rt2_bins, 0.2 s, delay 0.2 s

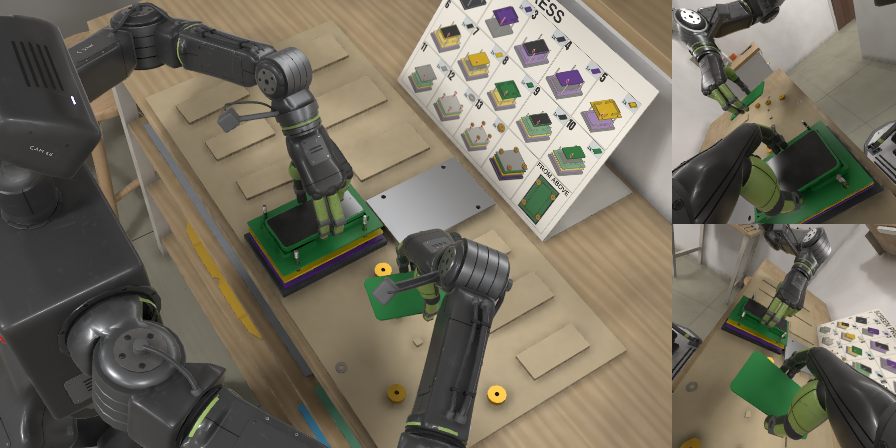R 435 -210 127, 0 0 -100, 26 97 0, 62, tips 15 8 124, 24 85 125, 7 85 125, -10 43 56, -22 42 51. L 393 6 81, -4 -7 -100, 0 100 -7, 62, tips 16 -8 124, 23 -85 125, 6 -85 125, -10 -43 56, -22 -41 51. Base. Camera 3 -709 1191, 30 50 -81, 86 -52 0

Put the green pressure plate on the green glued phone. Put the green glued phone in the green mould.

0 128 128 128 128 128 128 130 128 128 128 128 128 128 128 128 128 128 128 128 128 128 128 126 127 124 130 128 127 130 128 128 128 128 128 128 128 128 128 128 128 128 128 128 128 128 128 128
